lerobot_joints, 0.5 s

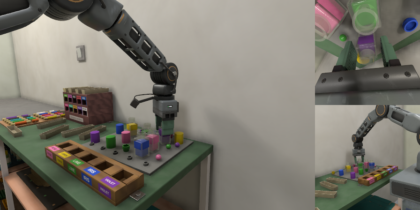R joints 6 53 72 0 55 25, 625 -64 59, 0 0 -100, 52 85 0, 49. Torso joints 509. Base. Camera 143 -418 250, 77 61 -18, 62 -78 -1
{"j1.pos": 6.4, "j2.pos": 53.2, "j3.pos": 71.9, "j4.pos": 0.0, "j5.pos": 54.8, "j6.pos": 25.2, "grip.pos": 52, "t1.pos": 509.1, "forward.pos": 0.0, "left.pos": 0.0, "turn_left.pos": 0.0}

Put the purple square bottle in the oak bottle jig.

{"j1.pos": 6.6, "j2.pos": 53.0, "j3.pos": 72.3, "j4.pos": 0.4, "j5.pos": 54.4, "j6.pos": 24.8, "grip.pos": 0, "t1.pos": 509.1, "forward.pos": 0.0, "left.pos": 0.0, "turn_left.pos": 0.0}
